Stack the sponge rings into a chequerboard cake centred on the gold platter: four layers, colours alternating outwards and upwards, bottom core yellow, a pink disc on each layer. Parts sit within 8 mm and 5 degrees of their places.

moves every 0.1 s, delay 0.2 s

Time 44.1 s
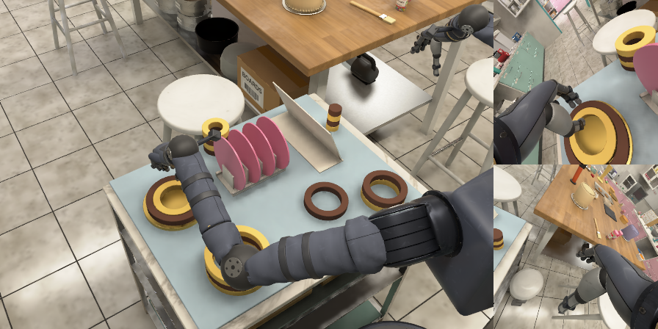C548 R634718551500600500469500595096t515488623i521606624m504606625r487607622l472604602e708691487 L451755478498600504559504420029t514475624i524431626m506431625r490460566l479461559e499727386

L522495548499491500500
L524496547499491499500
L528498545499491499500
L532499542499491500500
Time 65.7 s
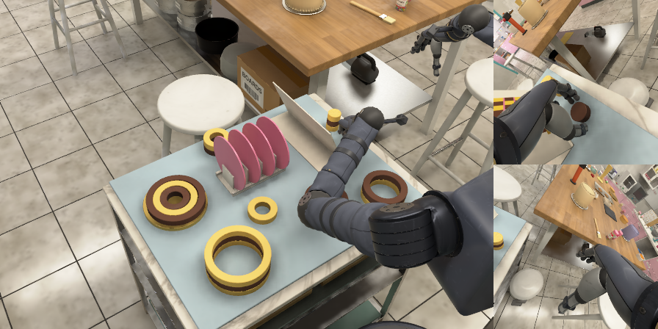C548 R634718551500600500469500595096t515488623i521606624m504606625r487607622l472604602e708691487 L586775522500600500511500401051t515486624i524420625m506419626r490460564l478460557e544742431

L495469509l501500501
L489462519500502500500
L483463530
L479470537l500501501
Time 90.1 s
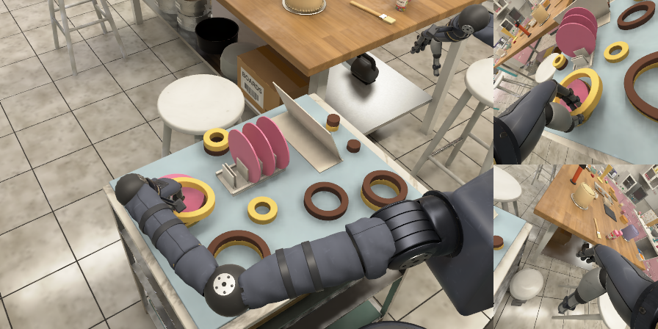C548 R634718551500600500469500595096t515488623i521606624m504606625r487607622l472604602e708691487 L453753438501600499461499408010t515465624i523441625m506440626r490459557l478459551e492708359

L490504515501493500500
L496502507
L499500502500499501500
hold
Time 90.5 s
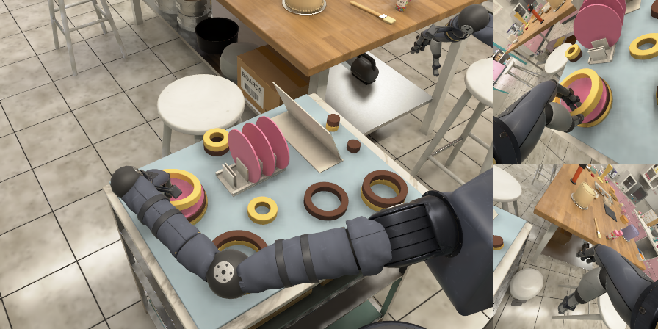C548 R634718551500600500469500595096t515488623i521606624m504606625r487607622l472604602e708691487 L446755448501600500476500403010t515465624i523441625m506440626r490458556l478459551e493714371

hold
L501500500
L501500500
L501506499
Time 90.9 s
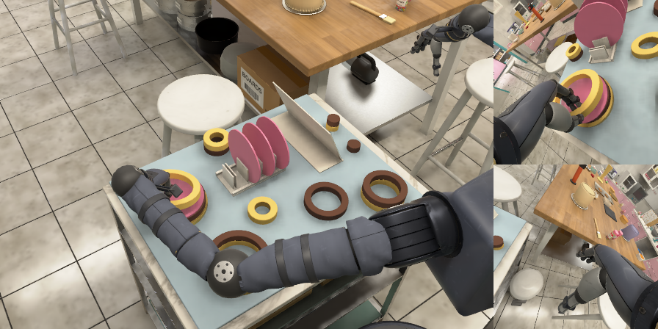C548 R634718551500600500469500595096t515488623i521606624m504606625r487607622l472604602e708691487 L446755448500600500476500403010t515465624i523441625m506440626r490458556l478459551e493714372

L502513498
L502516499
L501516500t500490497i499506498m500507497r500499499
L500514500t500496499i500502499m500503499r500499500
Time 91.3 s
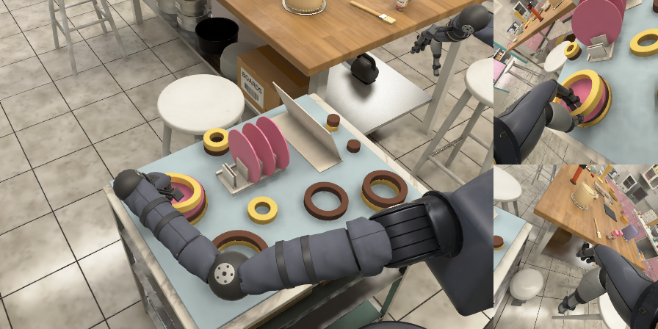C548 R634718551500600500469500595096t515488623i521606624m504606625r487607622l472604602e708691487 L446759448500600500476500403010t515465624i523441625m506440625r490458556l478459551e493715371

L500510500t500501500i500499500m500499500r500501500
L500506499t500502500i500498500m500498500r500501500
L500504499t500503500i500496500m500496500
Lt500504500i500496500m500496500
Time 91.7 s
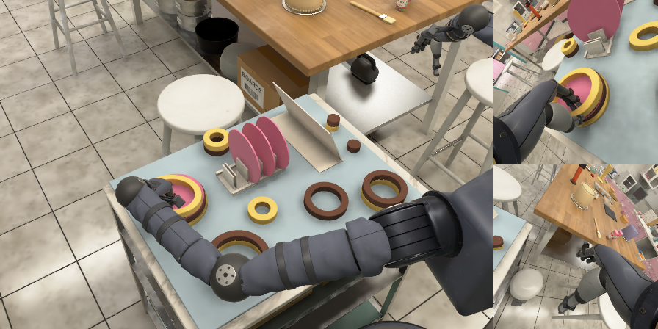C548 R634718551500600500469500595096t515488623i521606624m504606625r487607622l472604602e708691487 L446764448500600500476500403011t515467624i524441625m507440626r490458556l478459551e494717371

Lt500507500i500493500m500493500r500501504l501502502
Li500494500l500502505
Lr500501507l500502505
hold
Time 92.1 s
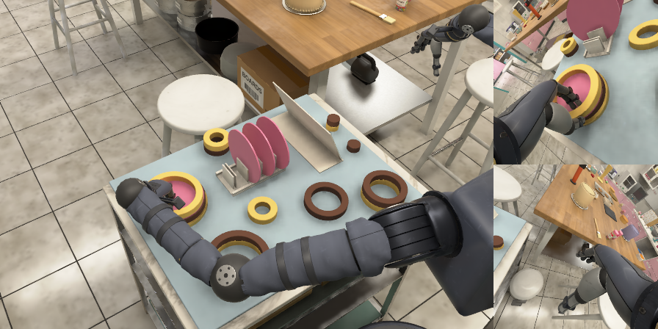C548 R634718551500600500469500595096t515488623i521606624m504606625r487607622l472604602e708691487 L446765448500600500476500403024t515473625i524434625m507433626r490459558l479460552e494718371

L501499500r500500504
L501492500r500500502l501500502
L502485501r500500502
L515483503500503500500
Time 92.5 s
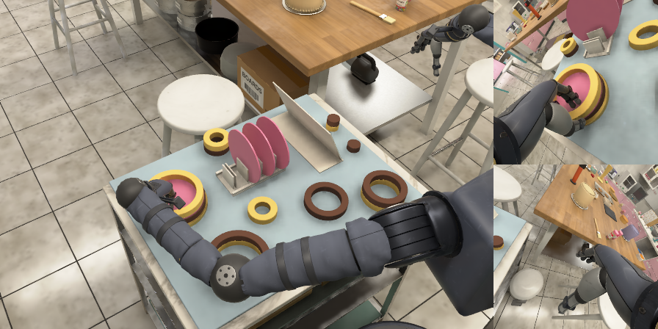C548 R634718551500600500469500595096t515488623i521606624m504606625r487607622l472604602e708691487 L446765448500600500476500403029t515475624i524431625m507431626r490460564l478461556e494718371

L532485505500507500500l500500502
L545489506500510500500
L551492508500511500500
L553495509500512499500
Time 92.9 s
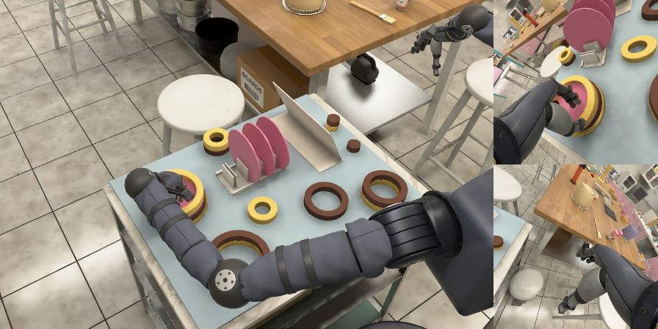C548 R634718551500600500469500595096t515488623i521606624m504606625r487607622l472604602e708691487 L453759449500600500472500404029t515475624i524431625m507431626r490460566l479461558e494716367

L553497509500512499500
L554498509500511499500e502501494
L554498509500511499500e501500497
L554499508500512500500
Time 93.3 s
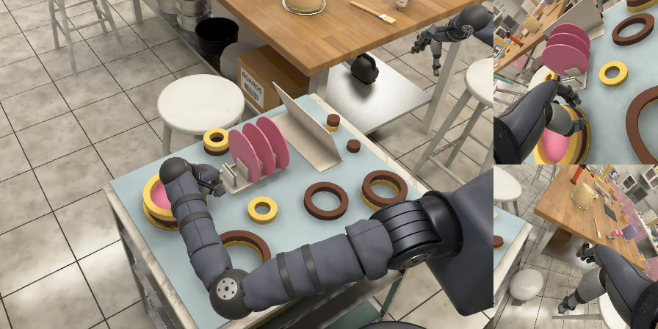C548 R634718551500600500469500595096t515488623i521606624m504606625r487607622l472604602e708691487 L476756453500600500455500410029t515475624i524431625m507431626r490460566l478461560e494715361

L553500509501512500500
L553501509501511499500
L554501509500511499500
L554501509500511499500
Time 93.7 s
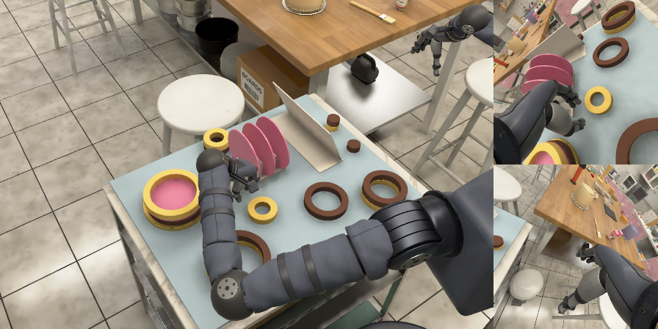C548 R634718551500600500469500595096t515488623i521606624m504606625r487607622l472604602e708691487 L502756457499600500439500421029t515475624i524431625m507431626r490460566l478461560e495717362

L553502509500511499500
L553502509500511500500
L553502509500511500500
L554503509500512499500
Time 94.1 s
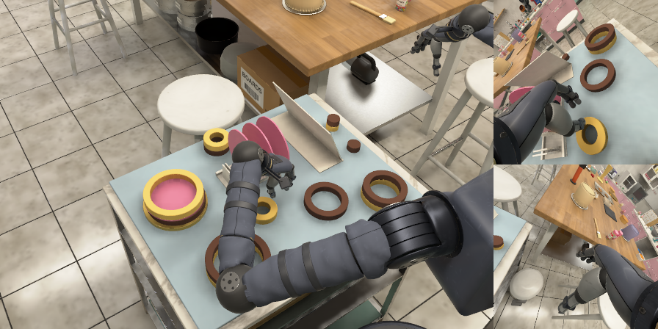C548 R634718551500600500469500595096t515488623i521606624m504606625r487607622l472604602e708691487 L526757460500600500427500432029t515475624i524431625m507431626r490460566l478461560e497723368

L554503509500512499500
L553503509500511500500
L553503508500511500500
L553503508501511499500
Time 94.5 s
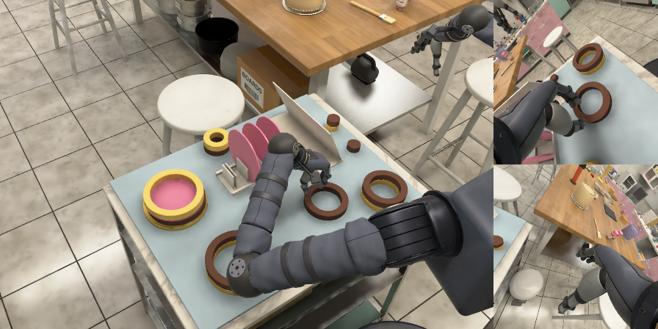C548 R634718551500600500469500595096t515488623i521606624m504606625r487607622l472604602e708691487 L549758464500600500416500446029t515475624i524431625m507431626r490460566l478461560e502732381

L553504508501511499500
L552505509500511500500
L550505509500511500500
L540505506500509500500
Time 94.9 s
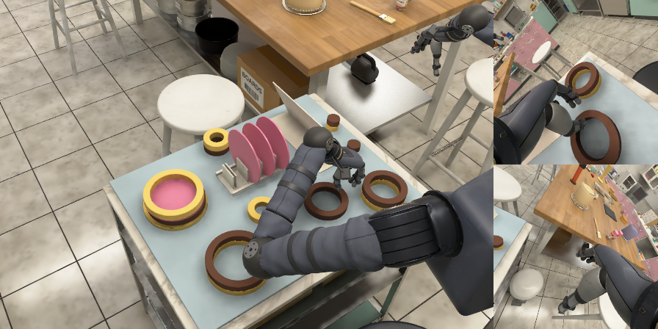C548 R634718551500600500469500595096t515488623i521606624m504606625r487607622l472604602e708691487 L572760467500600500408500461029t515475624i524431625m507431626r490460566l478461560e510739396

L526505504500506499500
L513502502
hold
hold
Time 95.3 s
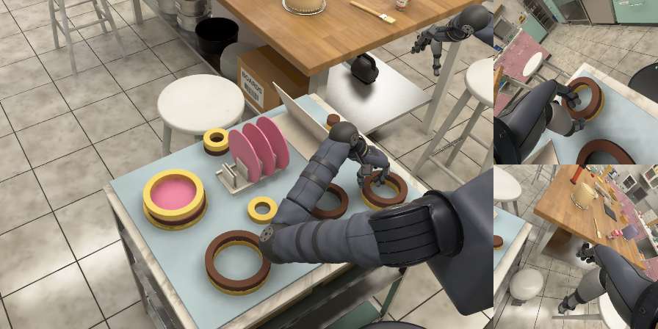C548 R634718551500600500469500595096t515488623i521606624m504606625r487607622l472604602e708691487 L587762470500600500404500472029t515475624i524431625m507431626r490460566l478461560e519743408

hold
hold
hold
L499501499
hold
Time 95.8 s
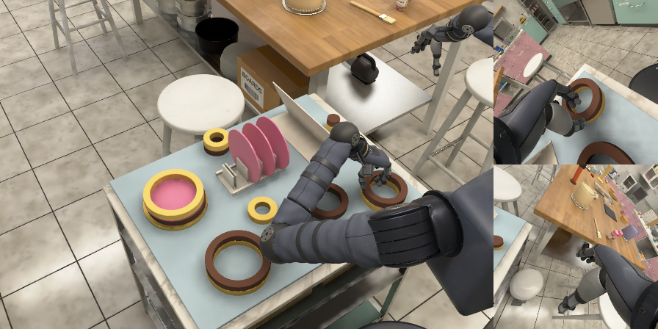C548 R634718551500600500469500595096t515488623i521606624m504606625r487607622l472604602e708691487 L588762470500600500404500472029t515475624i524431625m507431626r490460566l478461560e520743408

hold
hold
L500507500
L500513501t500495500i500504500m500505500
L500515501m500506500
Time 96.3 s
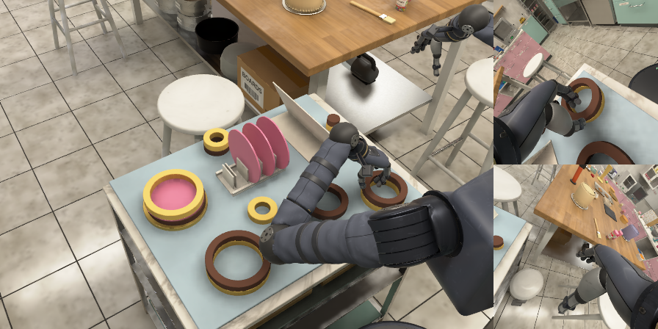C548 R634718551500600500469500595096t515488623i521606624m504606625r487607622l472604602e708691487 L587762470500600500404500472029t515475624i524431625m507431626r490460566l478461560e520744408

L500514500t500495500i500504500m500506500
L500510499t500495500i500505500m500506500
L500506500t500496500m500506500
Lt500495500i500505500m500501500
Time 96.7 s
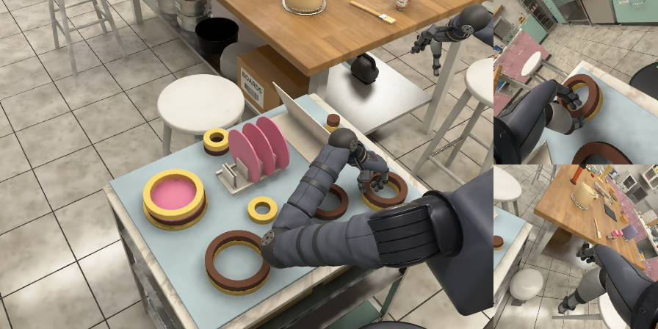C548 R634718551500600500469500595096t515488623i521606624m504606625r487607622l472604602e708691487 L587767470501600500404500472021t515471624i524435625m507436626r490460566l478461560e520745406

Lt500501500i500505500
L500501500i500503500
Lt501494498i500501499m499505498
Lt501487497i499502499m499507498r500499498l501499498
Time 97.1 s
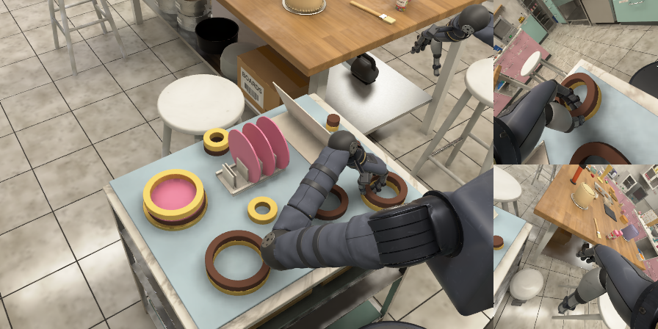C548 R634718551500600500469500595096t515488623i521606624m504606625r487607622l472604602e708691487 L587769470501600500404500472015t515469625i524440626m507438626r490460566l478461560e520746405

L500499499t501486496i499503498r500500497
L500492499m500506498l501499497
L498484498t501489497i499505498m500507497r500500497
L490481488500497500500r500500497l500500498
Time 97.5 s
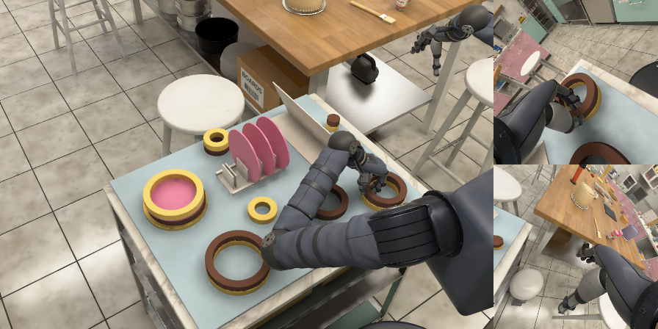C548 R634718551500600500469500595096t515488623i521606624m504606625r487607622l472604602e708691487 L587769470500600500404500472013t515468625i524440625m506440626r490460565l479461558e520746405

L479482476500493500500r500500497l500500498e482495475
L466483472500490500500e476491463
L457483475500490500500t500490497r500499497l500499498
L452483481500490500500
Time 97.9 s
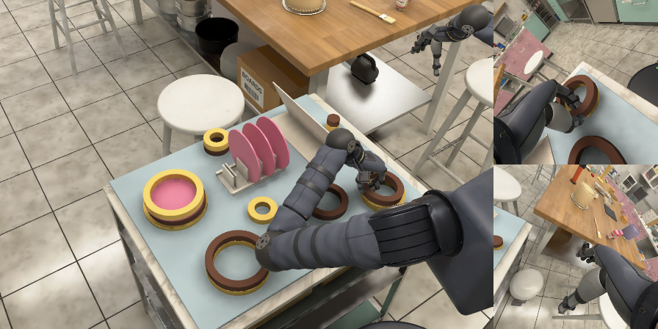C548 R634718551500600500469500595096t515488623i521606624m504606625r487607622l472604602e708691487 L583762465500600500406500467012t515467624i523439625m506440626r490460561l479460555e516744401

L450484484500490500500
L449485486499489500500r500499498l500499498
L449485487499489500500
L449486489500490500500
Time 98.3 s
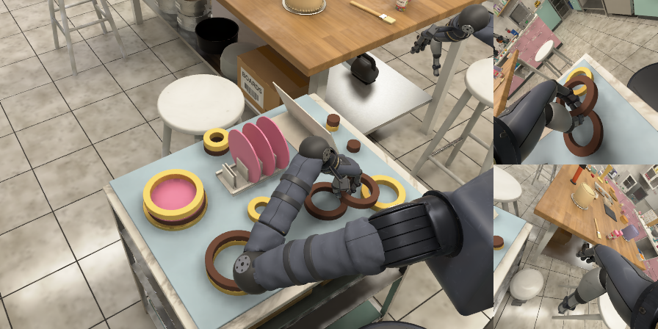C548 R634718551500600500469500595096t515488623i521606624m504606625r487607622l472604602e708691487 L565756457500600501411501454012t515466624i523440625m506440626r490459558l478459553e503734383

L448487490500490500500r499499499l500500499e488469465
L448487491499490501500
L448488491499490501500
L447489492500490500500
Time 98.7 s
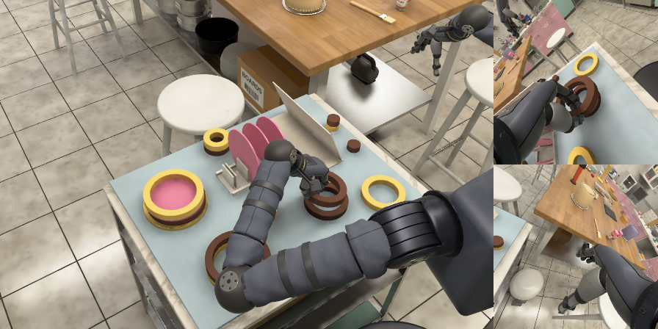C548 R634718551500600500469500595096t515488623i521606624m504606625r487607622l472604602e708691487 L540749451501600500421501439011t515466624i523440625m506440626r490458557l478458551e496721366

L447489492500490500500e500484480
L447490493500489500500e502495488
L447491494500489500500
L446492495499490501500t499492498m500507497r500499499
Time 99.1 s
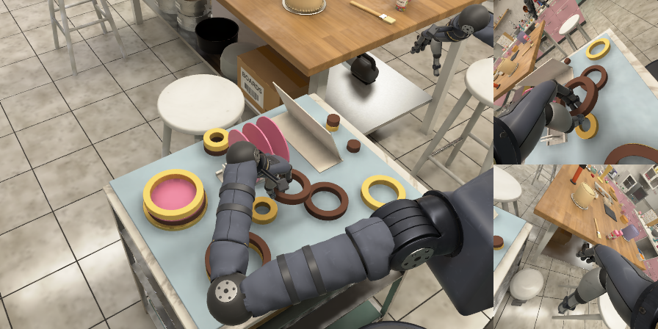C548 R634718551500600500469500595096t515488623i521606624m504606625r487607622l472604602e708691487 L517744448500600500431500428011t515466624i523440625m506440626r489458556l478458551e494709355

L446494496499490501500
L446495497500489501500
L446496498500489501500
L445499500500490501500
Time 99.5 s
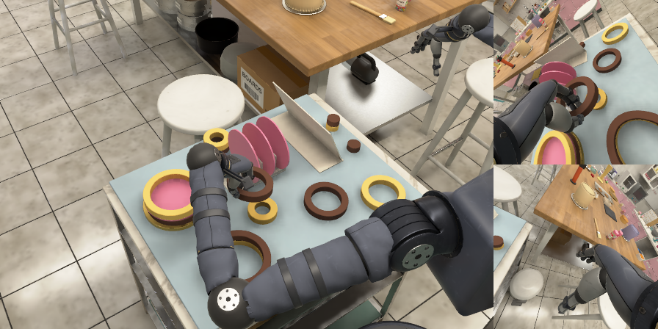C548 R634718551500600500469500595096t515488623i521606624m504606625r487607622l472604602e708691487 L493740446501600500443500418011t515466624i523440625m507440626r490457556l478458551e494709353

L446502502500490500500
L449506504500490500500
L452510505500490501500
L457518510500490501500
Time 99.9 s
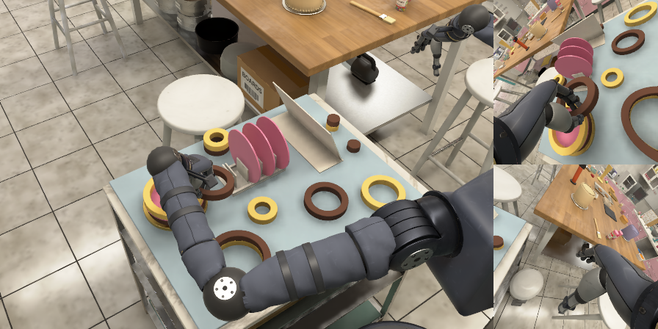C548 R634718551500600500469500595096t515488623i521606624m504606625r487607622l472604602e708691487 L470740446501600500457501410011t515466624i523441625m507441626r490457556l478458551e492704357

L462527515500490501500
L474528516500492501500
L487523514499495501500
L496513508499497501500
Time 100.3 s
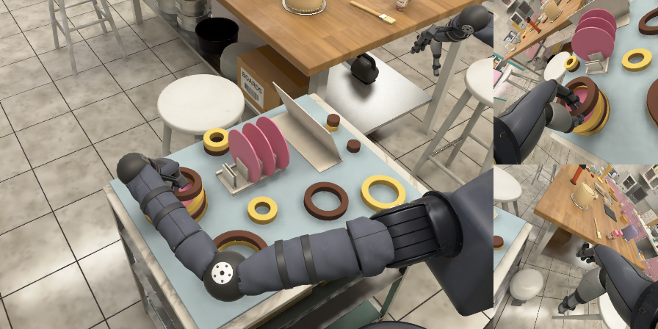C548 R634718551500600500469500595096t515488623i521606624m504606625r487607622l472604602e708691487 L450747449501600500471501404011t515466624i523441625m507441626r490457556l478458551e492710369

L500504503
hold
Li500503499
hold
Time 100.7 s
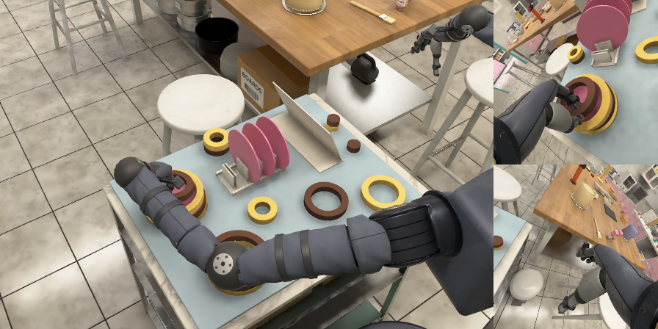C548 R634718551500600500469500595096t515488623i521606624m504606625r487607622l472604602e708691487 L447754453501600499476500403011t515466624i523441625m507441626r490457556l478458551e492713375

L499504501502500496500
L499509502504499489500
L500512503504499490500
L500511502
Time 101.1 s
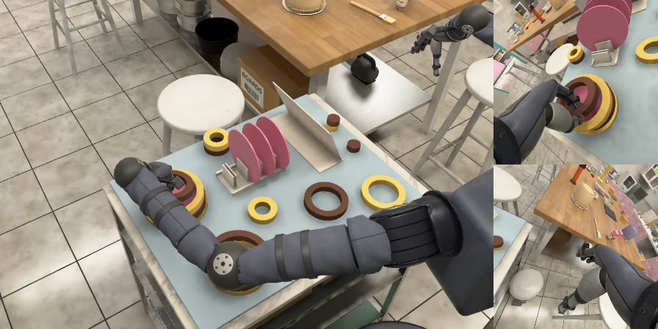C548 R634718551500600500469500595096t515488623i521606624m504606625r487607622l472604602e708691487 L447754453502600500476501403011t515466624i524441625m507441626r490457556l478458551e492714376

L499507500
L498503500t500492498
L499503500501501504500t500496499i500501500m500503499
L501505499501501507500t500501500i500499500m500499500
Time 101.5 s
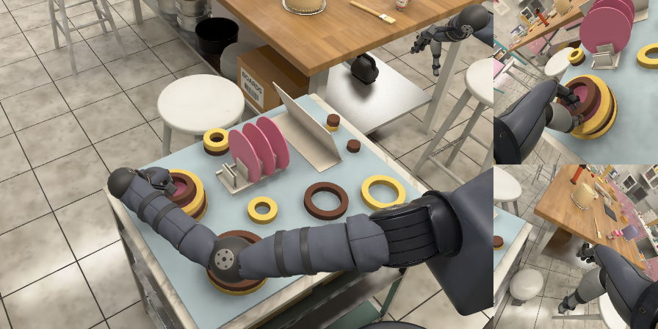C548 R634718551500600500469500595096t515488623i521606624m504606625r487607622l472604602e708691487 L447759454511599504478506403011t515466624i524441625m507441626r490457556l478458551e493716380

L502506498501500507500t500502500i500498500m500498500
L503504498502500505500t500503500i500497500m500497500
L503502498502500503500t500504500i500496500m500496500
Lt500506500i500493500m500492499r500501502l500501501
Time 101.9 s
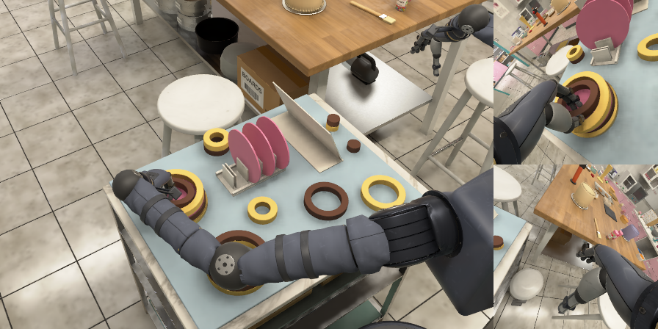C548 R634718551500600500469500595096t515488623i521606624m504606625r487607622l472604602e708691487 L446761454504600505476506403014t515468624i524439625m507439626r490457556l478458551e494717376

Lt500506500i500495500r500502506l501502505
Lt500506500r500501504l501501504
Li500499500m499499500r501503504l501502504
L501496502t501503500r500502504l501502503
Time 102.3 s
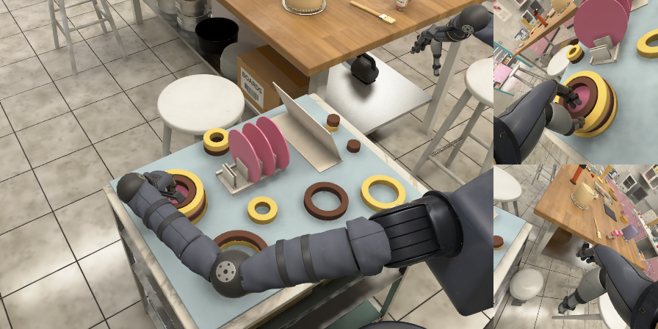C548 R634718551500600500469500595096t515488623i521606624m504606625r487607622l472604602e708691487 L447761453501600507476507403024t515472624i524434625m507433625r490458557l478459551e494717373

L503491506499499500500
L509488518499497500500t500499500r500500502
L516488532499494500500r500500502l500499501
L521492542499493500500
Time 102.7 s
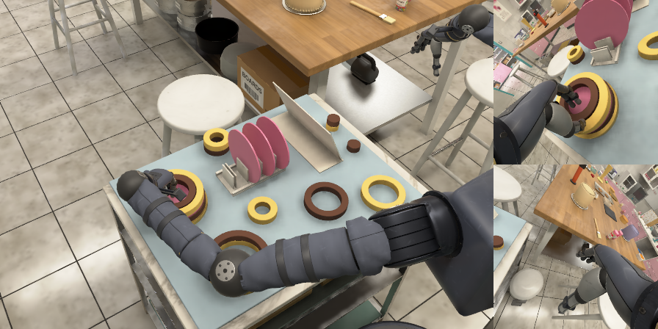C548 R634718551500600500469500595096t515488623i521606624m504606625r487607622l472604602e708691487 L447760455501600506477506403031t515477624i524432625m506431625r490461563l479462557e494717374

L523496545499493500500r500499501l500499501
L523499546499493500500r500499501l500500501
L523500546499493500500
L523502545499493501500
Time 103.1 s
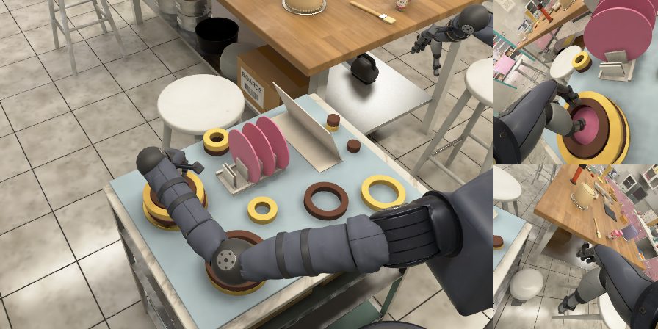C548 R634718551500600500469500595096t515488623i521606624m504606625r487607622l472604602e708691487 L456756471501600504486504401030t515476624i524432625m506431625r490461565l479461558e495719382

L522504545499493501500
L522505545499493500500
L523505545499493500500
L522506544500493500500
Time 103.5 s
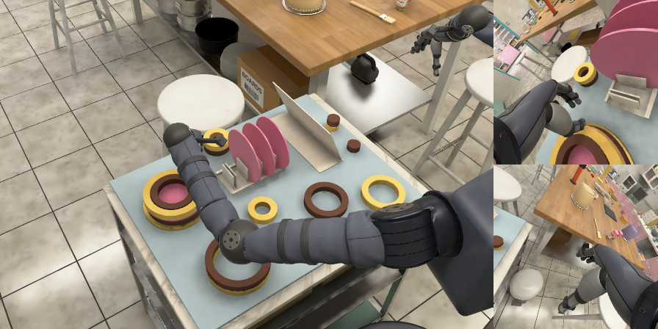C548 R634718551500600500469500595096t515488623i521606624m504606625r487607622l472604602e708691487 L465757488500600502495502400029t515476624i524432625m506431625r490460566l478461559e498721396

L521507542500493501500
L517507534499494501500
L512506523499496500500
L506504511500498500500
